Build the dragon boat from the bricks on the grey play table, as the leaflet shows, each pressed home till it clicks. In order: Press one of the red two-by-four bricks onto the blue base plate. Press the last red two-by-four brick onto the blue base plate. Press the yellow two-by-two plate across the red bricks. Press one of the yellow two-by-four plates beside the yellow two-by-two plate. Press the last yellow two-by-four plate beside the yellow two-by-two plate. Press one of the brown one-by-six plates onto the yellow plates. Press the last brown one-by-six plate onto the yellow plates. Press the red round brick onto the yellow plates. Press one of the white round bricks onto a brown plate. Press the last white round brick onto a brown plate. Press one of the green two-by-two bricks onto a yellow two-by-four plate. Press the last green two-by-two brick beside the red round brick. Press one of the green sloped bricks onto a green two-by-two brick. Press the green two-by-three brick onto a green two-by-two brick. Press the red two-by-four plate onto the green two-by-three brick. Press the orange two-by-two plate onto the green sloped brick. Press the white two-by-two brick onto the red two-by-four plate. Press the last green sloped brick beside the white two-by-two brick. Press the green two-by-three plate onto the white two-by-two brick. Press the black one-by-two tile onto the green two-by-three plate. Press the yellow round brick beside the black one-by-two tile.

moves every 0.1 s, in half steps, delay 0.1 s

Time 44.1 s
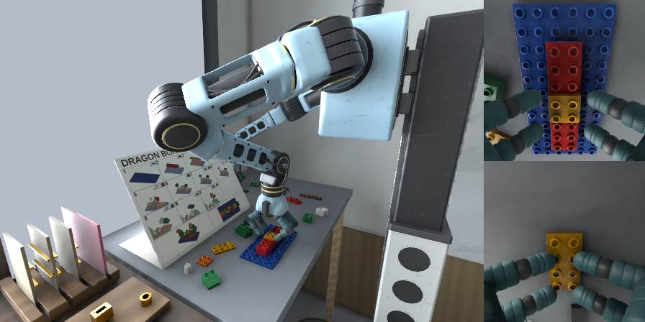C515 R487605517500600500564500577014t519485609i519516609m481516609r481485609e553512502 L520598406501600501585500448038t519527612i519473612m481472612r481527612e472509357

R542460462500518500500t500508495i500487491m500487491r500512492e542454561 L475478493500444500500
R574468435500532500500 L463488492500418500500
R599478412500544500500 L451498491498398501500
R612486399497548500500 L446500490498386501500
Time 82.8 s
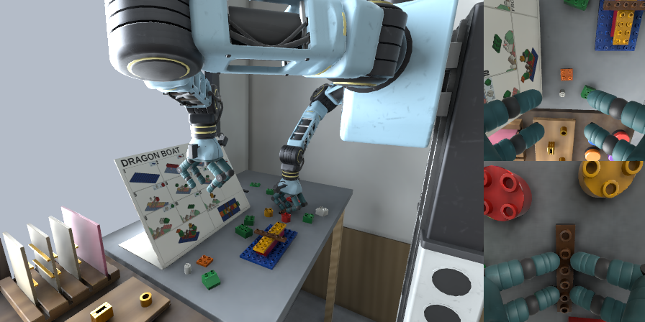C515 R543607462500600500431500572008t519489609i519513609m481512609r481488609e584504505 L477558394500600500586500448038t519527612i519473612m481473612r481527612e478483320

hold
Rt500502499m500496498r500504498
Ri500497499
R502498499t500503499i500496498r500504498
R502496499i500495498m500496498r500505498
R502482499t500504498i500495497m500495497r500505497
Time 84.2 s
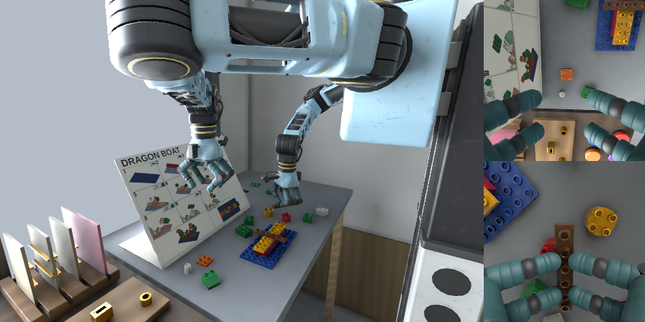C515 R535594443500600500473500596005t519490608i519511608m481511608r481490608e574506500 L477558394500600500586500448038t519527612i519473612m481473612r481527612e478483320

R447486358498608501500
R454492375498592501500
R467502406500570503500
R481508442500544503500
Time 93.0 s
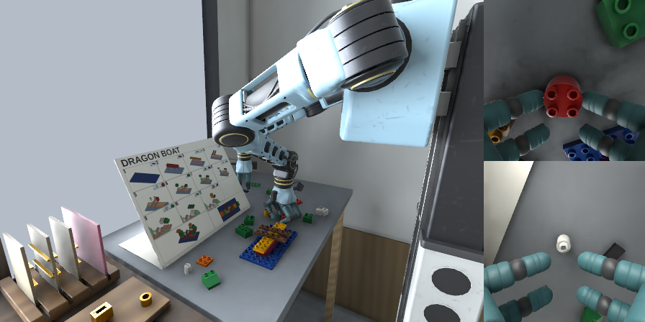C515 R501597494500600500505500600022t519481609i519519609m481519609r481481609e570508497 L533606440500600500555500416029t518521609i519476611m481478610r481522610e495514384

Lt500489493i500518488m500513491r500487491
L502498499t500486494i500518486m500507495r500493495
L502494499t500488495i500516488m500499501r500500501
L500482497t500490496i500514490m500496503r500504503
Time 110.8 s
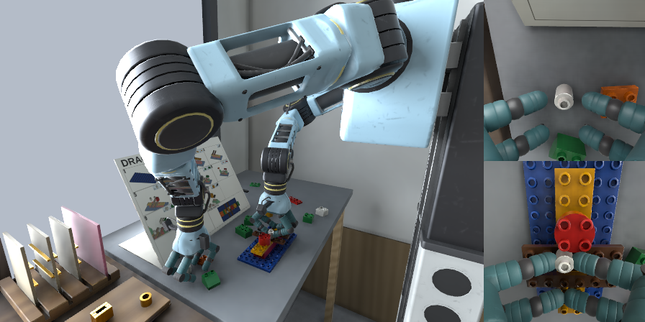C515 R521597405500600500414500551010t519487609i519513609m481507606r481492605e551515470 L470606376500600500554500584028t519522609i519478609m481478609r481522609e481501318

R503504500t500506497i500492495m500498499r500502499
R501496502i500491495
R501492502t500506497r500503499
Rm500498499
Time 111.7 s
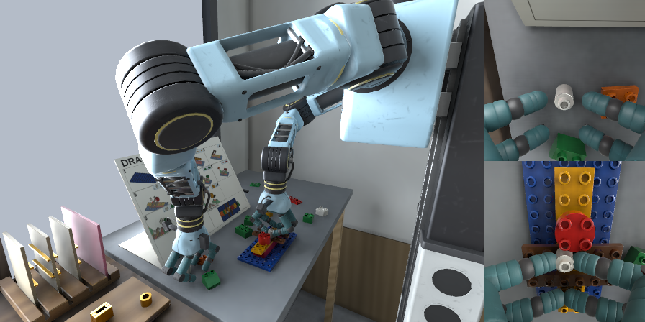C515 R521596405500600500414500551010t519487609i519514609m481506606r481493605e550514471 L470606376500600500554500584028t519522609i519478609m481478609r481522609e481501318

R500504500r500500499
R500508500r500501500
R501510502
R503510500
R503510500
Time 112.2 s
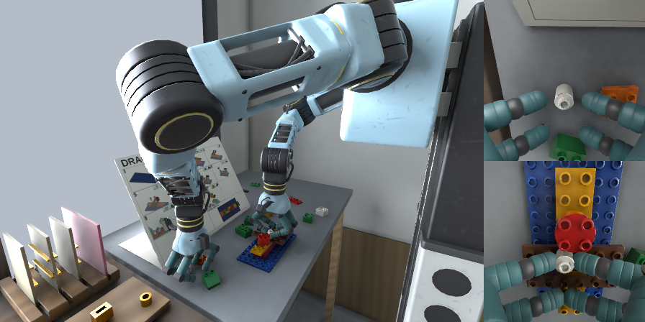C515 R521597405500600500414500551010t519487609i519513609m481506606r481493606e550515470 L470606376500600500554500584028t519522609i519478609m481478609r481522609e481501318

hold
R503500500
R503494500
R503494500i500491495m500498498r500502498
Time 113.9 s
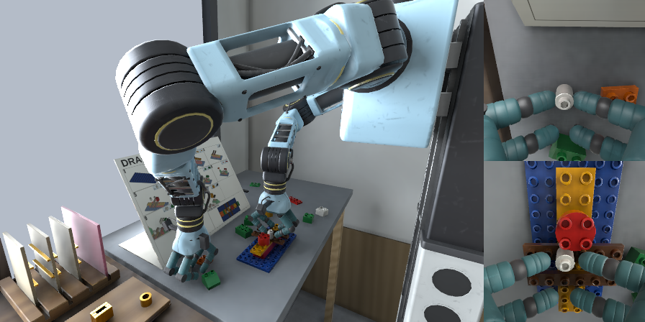C515 R521596405500600500414500551026t519479609i519522609m481515607r481485607e550514470 L470606376500600500554500584012t519514609i519486610m481488609r481512609e481501318

R501498502 L503498500t500491492i500515487m500513489r500488489
R501496502m500502501r500498501 L503494500t500492494i500513490m500509493r500491493
R503488500 L504480502500498500500t500491495i500514491m500506497r500494497
R503480500 L504462502500496500500t500492496i500513492m500505498r500495498
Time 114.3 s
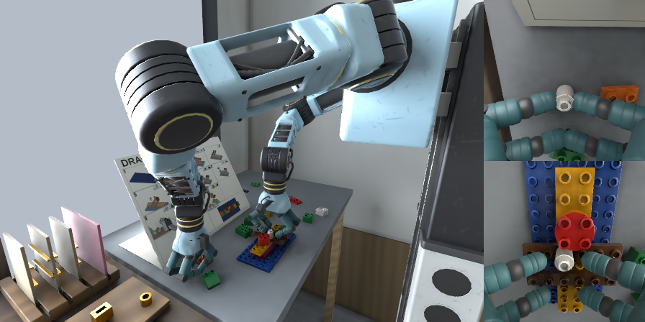C515 R521596405500600500414500551028t519478609i519522609m481521609r481479608e550514470 L470606376500600500554500584009t519513607i519487608m481495603r481506603e481501318

R508474504 L518444519500482500500
R515470514 L544434544500460500500i500512492m500504498
R533476535 L571440572500434500500t500493496i500511492r500496498
R557490562500498500500 L594458593500412500500t500494496i500511493m500503498r500497498e482516557
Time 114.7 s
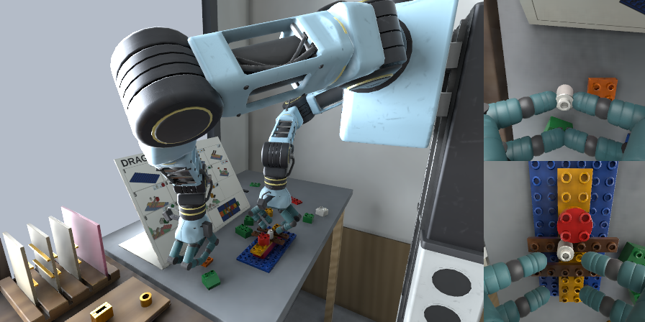C515 R522592405500600500414500551028t519478609i519522609m481522609r481478609e550512472 L472598378500600500546500589009t519513608i519487609m481494605r481506605e481499316

R579504586 L606474603500400500500i500510493m500502498e480528581
R595510602500496500500 L612482611500394500500t500494497r500498499
R600512608 L617484608500392500500i500509494
R604514610502496499500 L623484599500390500500t500495497m500502499
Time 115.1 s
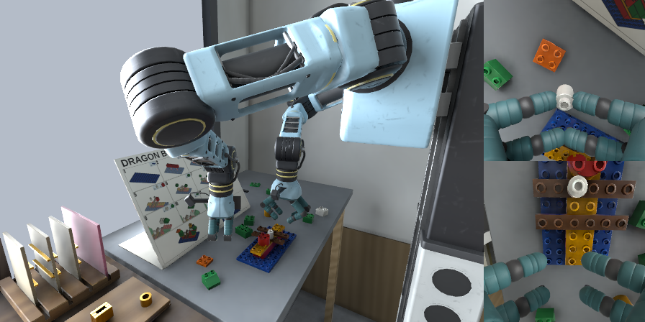C515 R531591416499600500414500551028t519478609i519522609m481522609r481478609e558510485 L486592392500600500501500600010t519513608i519487609m481494605r481506605e478503327

R603514608 L631484583502390499500
R602514604502496499500 L636486565502394499500
R586516589 L622492546502408499500r500499499
R566520564 L595502530500432500500
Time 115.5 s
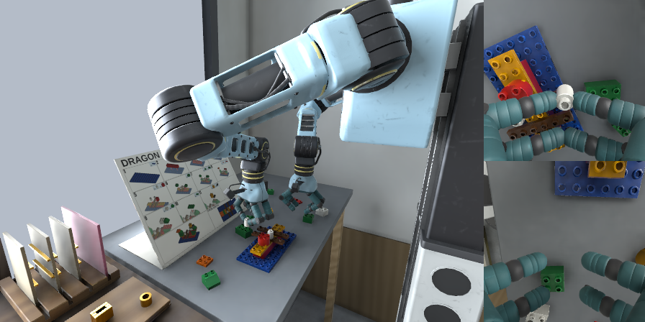C515 R547594434499600500413499549028t519478609i519522609m481522609r481478609e574505501 L507590409500600500442500581010t519513609i519487609m481494606r481506606e480512343

R540518538 L561508516500456500500
R518512519 Lt500495497i500508494
hold
L503500498502498499500
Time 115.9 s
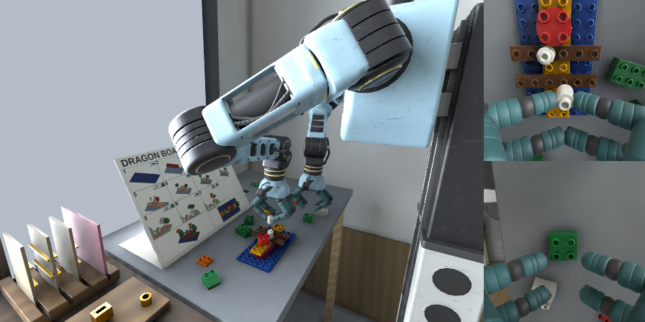C515 R558597446499600500412499548028t519478609i519522609m481522609r481478609e585503506 L522590414500600499415500553010t519513609i519487609m481494606r481507606e484519351

hold
hold
hold
hold
R500500497 L499500498
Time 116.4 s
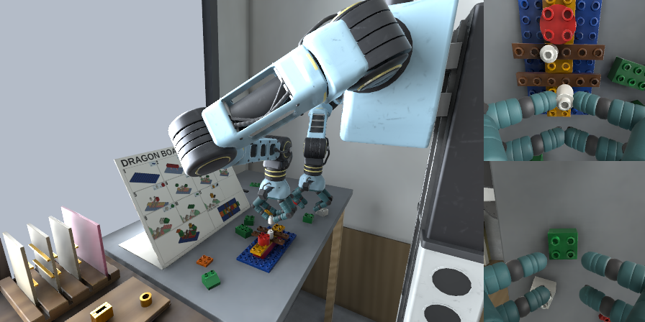C515 R558597446499600500412499548028t519478609i519522609m481522609r481478609e585503506 L523590414500600500414500552010t519513609i519487609m481494606r481507606e484519350

R499500496 L498502497
hold
L500500497
hold
hold
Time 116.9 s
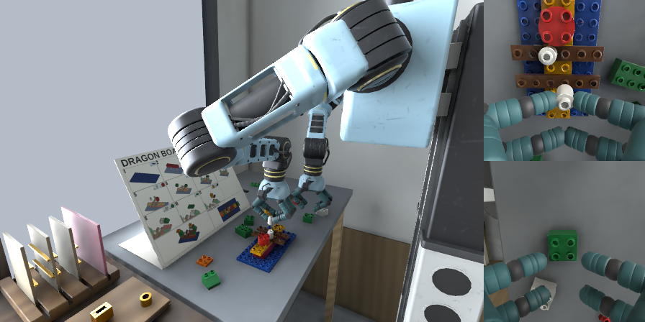C515 R558597445499600500412499548028t519478609i519522609m481522609r481478609e584504506 L522591414500600500414500552010t519513609i519487609m481494606r481507606e484519350

R502504499t500494504i500506504m500507504r500493504 L502510499
R502510499 L502520499
R503514500500498500500i500506503m500506503r500494503 L502526499
R503514500i500503501 L500522497
R503514500t500499500m500501500 L499518498
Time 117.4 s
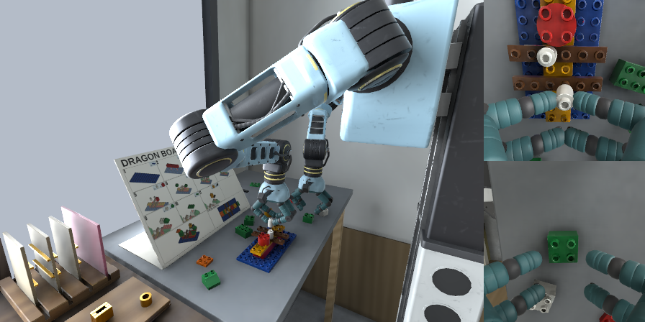C515 R558598445500600500412500548038t519472613i519527613m481528613r481473612e584504505 L522593414500600500414500552010t519513609i519487609m481494606r481507606e484520350

R503516500 L502514499e501498504
R503516500 L502512499
R503516500 L502512499
R502522499 L502514499
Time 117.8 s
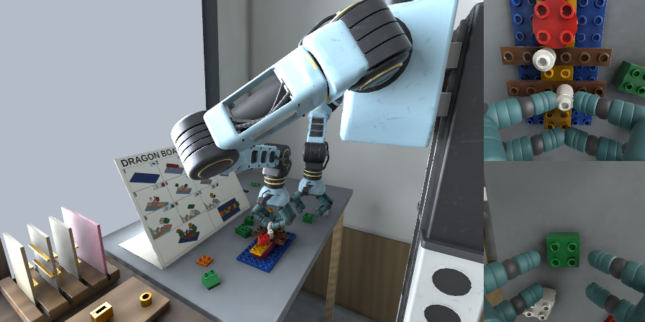C515 R558601446500600500412500547040t519472613i519528613m481528613r481472613e584505505 L522596414500600500414500552010t519513608i519487609m481494606r481507606e485521351

R502528499 L502512499
R502522499 L502510499i500509495m500502498r500498498
R502512499 L502508499t500495498i500510495r500497498
L502502499m500503497r500496497
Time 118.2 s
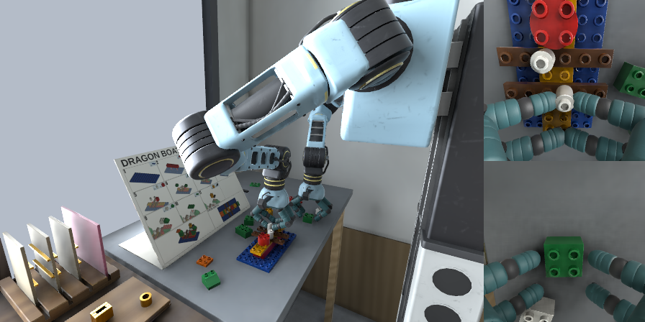C515 R558605446500600500412500547041t519472613i519528613m481528613r481472613e583508504 L522597414500600500414500552010t519513607i519487607m481494606r481507606e485521351

L502498499t500494497i500511494
L502498499
hold
hold
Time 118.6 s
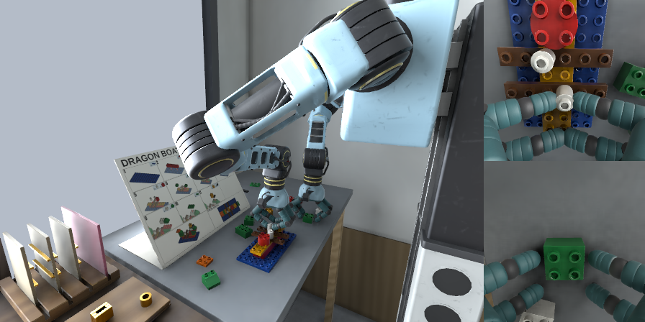C515 R558606446500600500412500547041t519472613i519528613m481528613r481472613e583508504 L522597414500600500414500552010t519513608i519487608m481494605r481506605e485521351

Rt500503497i500497497m500497497r500503497 Lt500495498i500508495m500502498r500498498
Rt500509496i500492496m500491496r500509496 Lt500498499i500503498m500501499r500499499
Rt500509497i500491497m500491497r500509497 Lt500501500i500499500m500499500r500501500
Rt500504499i500496499m500496499r500503499 Lt500503500i500497500m500497500r500503500
Rt500503497i500494496m500494496r500505496 Lt500505500i500495500m500495500r500505500
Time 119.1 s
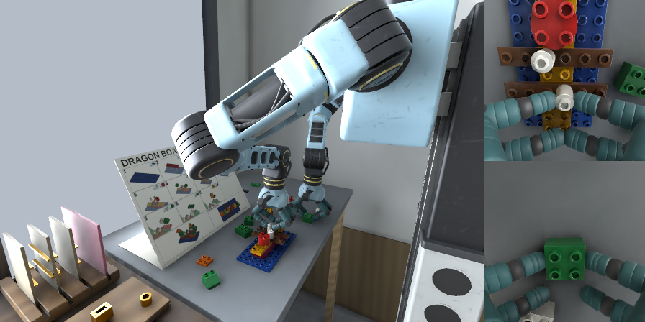C515 R558606446500600500412500547028t519479610i519523610m481521610r481479610e583508504 L522597414500600500414500552012t519514608i519486608m481493605r481507605e485521351

Rt500508493i500486490m500488491r500512491 Lt500510500i500491500m500488502r500512502
Rt500512491i500481485m500483487r500517487 Lt500507501m500488503r500512503
Rm500487490r500514490 Lt500503501i500496501m500490503r500510503
Rt500513493i500481487m500492496r500508496 Lr500506502
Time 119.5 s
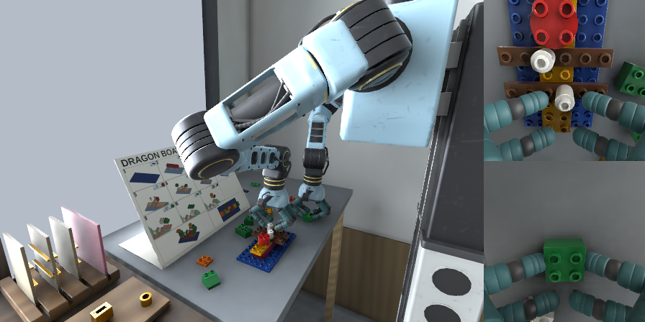C515 R558606446500600500412500547025t519480607i519521608m481509601r481491602e583508504 L522597414500600500414500552029t519523609i519478608m481483607r481517607e485521351

Rt500512494i500482489m500498500r500502500 Lm500497501
Rt500510495i500484490m500501502r500499502
Rt500509496i500485492m500502503r500498503 L502496499
Rt500508497i500486493m500503503r500497503 L502492499
R502496499t500507497i500488493m500503502r500497502 L500484497
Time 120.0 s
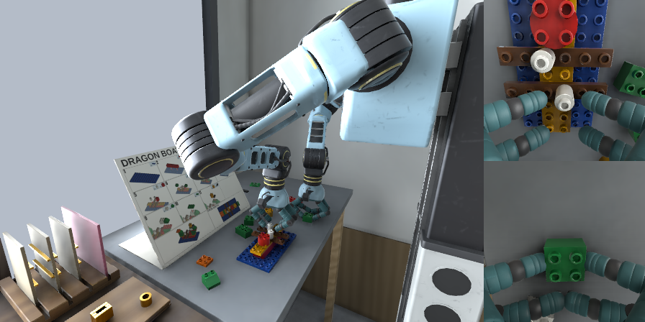C515 R558606446500600500412500547025t519480608i519521609m481507602r481493602e583508504 L522597414500600500414500552028t519522609i519478609m481479608r481521609e485521351

R500490497i500488494m500503502r500497502 L499478498
R496476495t500506497i500489494m500503501r500497501 L490470497
R489462488i500490494 L478466496
R465454468500502500500 L444472491
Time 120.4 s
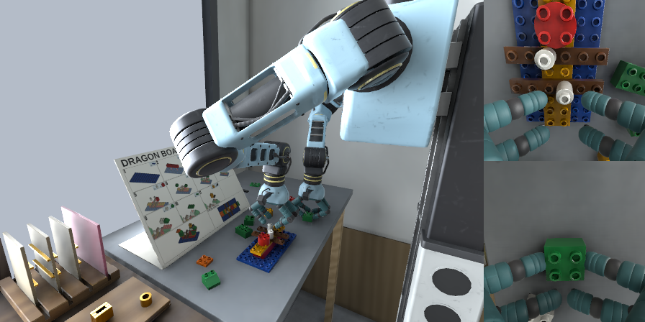C515 R558604446499600500412499547026t519480609i519522609m481510605r481489605e583507504 L522593414500600500414500552028t519522609i519478609m481479608r481521609e484520350

R436454445500504500500i500489494 L411480485
R411460424t500507497 L381488482
R397464412500506500500i500488493m500499499r500501499 L367490480
R397468409500506500500 L367492480
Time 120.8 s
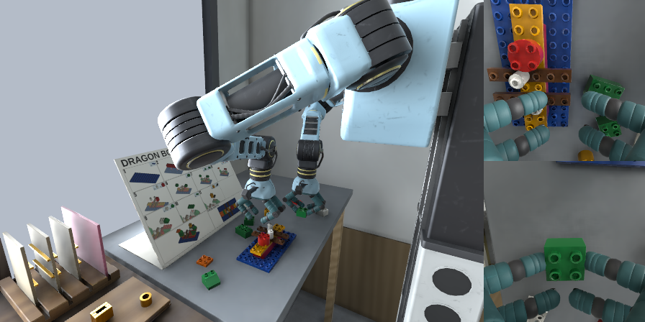C515 R551598440499600500412499548026t519480609i519522609m481512605r481488605e575506501 L512590413500600500414500552028t519522609i519478609m481479608r481521609e481514344

R404470414500506500500t500507496 L378496482
R425482433498504501500 L412512487
R449496453498504501500 L448526493
R474504474 L478526496
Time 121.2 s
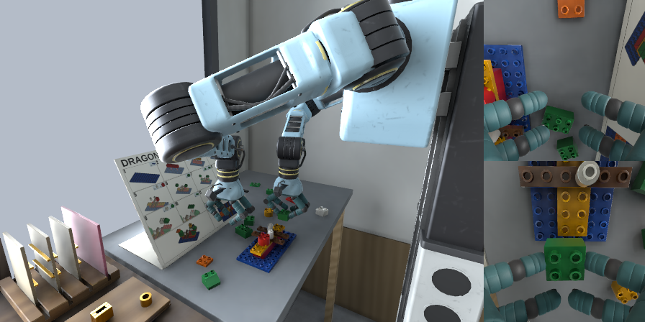C515 R533592424501600501414500551026t519480609i519522609m481511604r481489604e561509489 L488589409501600500415501552028t519522609i519478609m481479608r481521609e479510337

hold
hold
L503500500
hold
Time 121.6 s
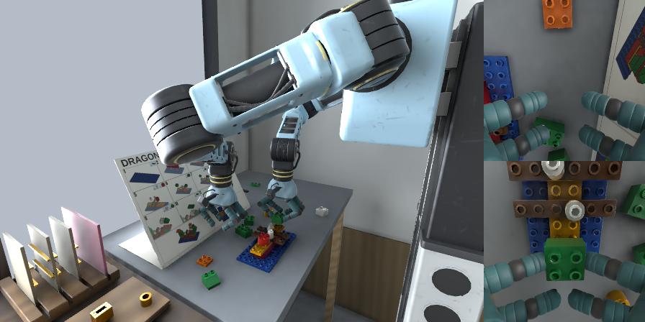C515 R529593421500600500415500552026t519480609i519522609m481511604r481489604e558510486 L485593409501600500414501552028t519522609i519478609m481479608r481521609e479511337

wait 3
R501498502 L504498502
hold
hold
R503500500
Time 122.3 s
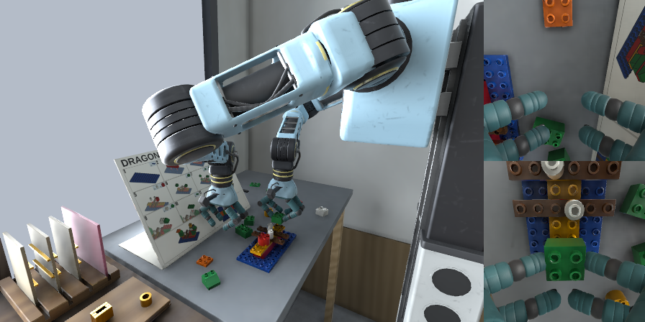C515 R529593421500600500415500552026t519480609i519522609m481511604r481489604e558510486 L485593409500600500414500552028t519522609i519478609m481479608r481521609e479511337

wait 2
R503508500
R503516500
R502520499
R502518499
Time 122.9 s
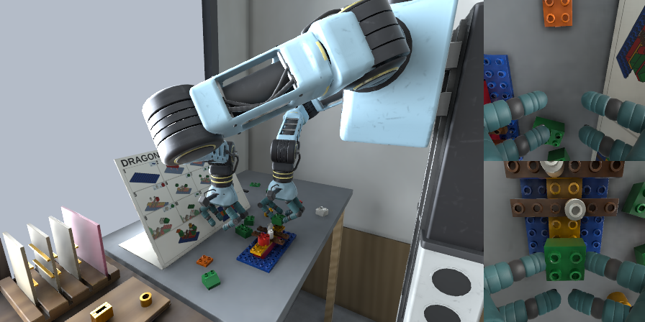C515 R529595421500600500415500552026t519480609i519522609m481511604r481489604e558510486 L485593409500600500414500552028t519522609i519478609m481479608r481521609e479511338

R502514499
R503514500
R503514500
R503514500
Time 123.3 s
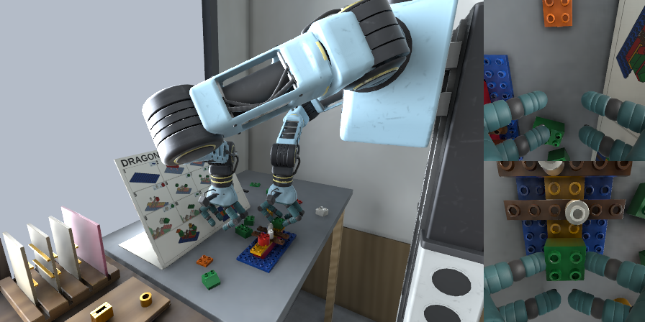C515 R529597421500600500415500552026t519480609i519522609m481511604r481489604e559512485 L485593409500600500414500552028t519522609i519478609m481479608r481521609e479511338

R503516500
R503518500
Ri500487493r500501500
Rt500507497m500499499
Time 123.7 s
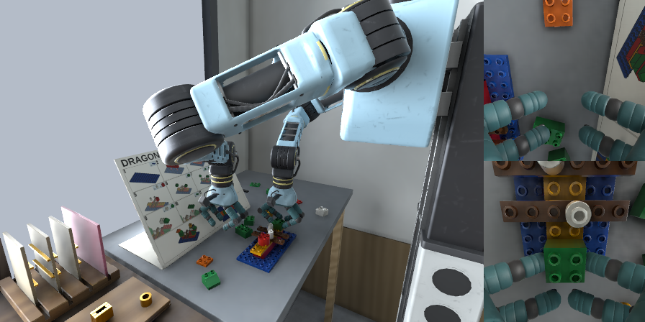C515 R529599421500600499415500552025t519480608i519521608m481511604r481489604e559512484 L486593409500600500414500552028t519522609i519478609m481479608r481521609e479511338

R503504500t500508497m500498499r500502499
R503498500i500486493
R503496500
hold
Ri500487493m500501500r500499500
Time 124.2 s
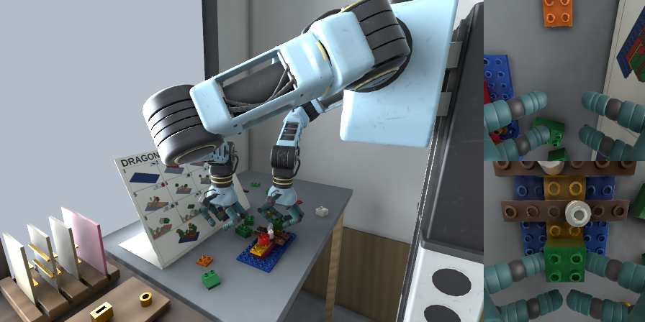C515 R529598421500600499415500552025t519480608i519522608m481509603r481491603e559512485 L485593409500600500414500552028t519522609i519478609m481479608r481521609e479511338

Rt500507497m500501501r500499501
Ri500488494m500502501r500498501
hold
Rt500503498i500494497 Lt500507503i500494503m500493504r500507504
Rt500500499i500500499m500499500r500501500
Rt500498500i500502500m500501500r500499500
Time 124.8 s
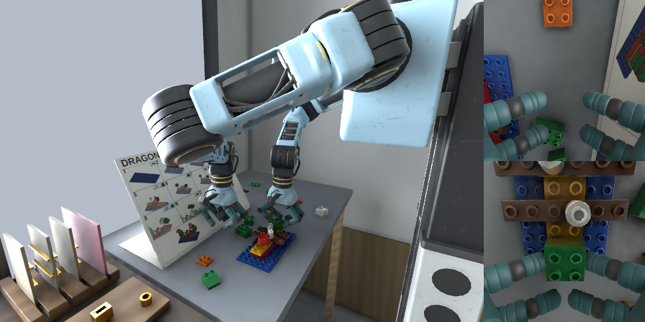C515 R529598421500600500415500552026t519480609i519522609m481511604r481489604e559512485 L485593409500600500414500552030t519523610i519477610m481478609r481522609e479511337

Rt500496501i500503501m500503500r500497500 Lt500502501
Rt500493504i500507505m500512504r500488504
Rt500490507i500511509m500514507r500486507
Rt500496503i500507505m500513507r500487507
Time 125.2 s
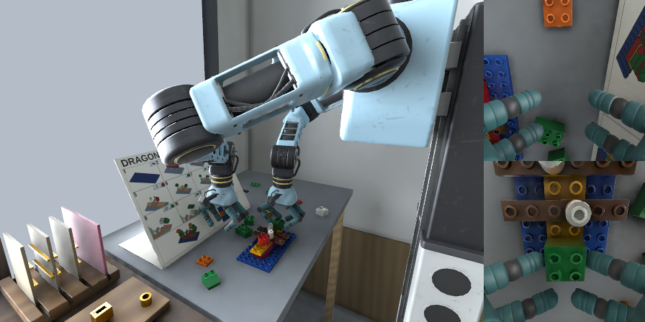C515 R529598421500600500415500552037t519474611i519527611m481516606r481484606e559512485 L485593409500600500414500552040t519528612i519472612m481472612r481528612e479511337

Ri500500499m500509505r500491505
Ri500497497
hold
Ri500499499m500502501r500498501
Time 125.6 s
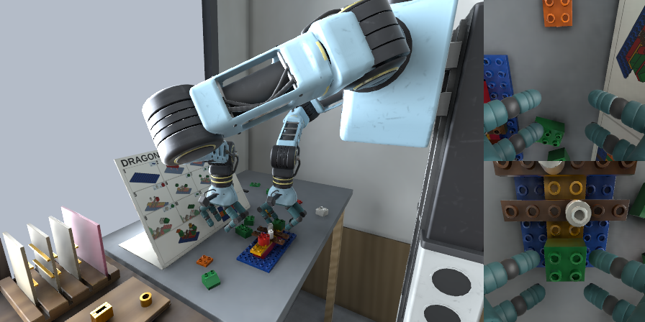C515 R529598421500600500415500552041t519471613i519529613m481527612r481473612e559512484 L485593409500600500414500552040t519528612i519472612m481472612r481528612e479511338

R503496500
R503488500
R501480502
R501468502500502500500
R502456506500506500500
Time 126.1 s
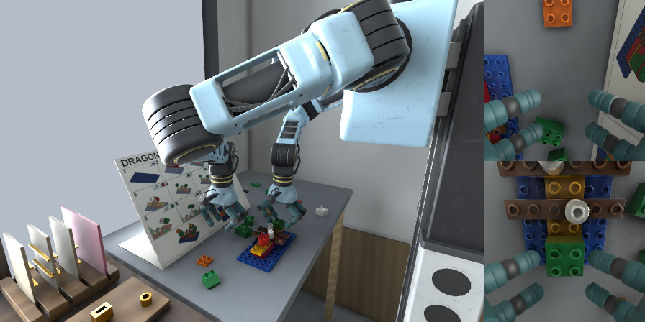C515 R529596421500600500415500552041t519471613i519528613m481528612r481472613e559511485 L485593409500600500414500552040t519528612i519472612m481472612r481528612e479511338

R500454524500526500500
R501460553500558500500
R502476582500588500500 L504498502500508500500
R502492602500606500500 L509498509500524500500
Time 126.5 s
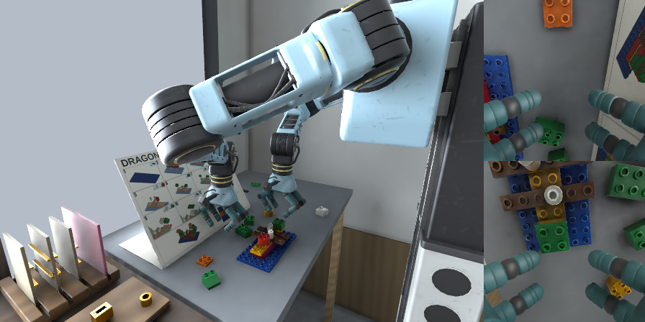C515 R529589426500600500427500568041t519471613i519528613m481528613r481472613e561508489 L485593409500600500415500552040t519528612i519472612m481472612r481528612e479511337

R503504611500614500500 L514500517500550500500
R505510613502618499500 L520502525500580500500e495492533
R503510614502618499500 L527502530500602500500e493490542
R502510612502618499500 L529502533501614502500e494488546
